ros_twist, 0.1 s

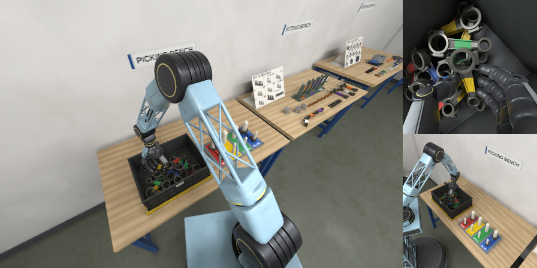R 522 381 859, -25 -6 -97, 38 91 -15, 33, tips 0 -29 175, 30 27 178, 0 27 178, -30 27 178. Base. Camera 18 191 1669, 67 -10 -73, -15 -99 0

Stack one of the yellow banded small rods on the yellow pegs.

twist: {linear: {x: 0.000, y: 0.000, z: 0.000}, angular: {x: 0.00, y: 0.00, z: 0.00}}
gripper: {position: 0.027}
thumb: {thumb_x: 0.000, thumb_y: 0.013, thumb_z: -0.001}
index: {index_x: 0.000, index_y: -0.024, index_z: 0.000}
middle: {middle_x: 0.000, middle_y: -0.019, middle_z: 0.000}
ring: {ring_x: 0.000, ring_y: -0.020, ring_z: 0.000}
cmd_vel: {linear: {x: 0.000, y: 0.000}, angular: {z: 0.00}}
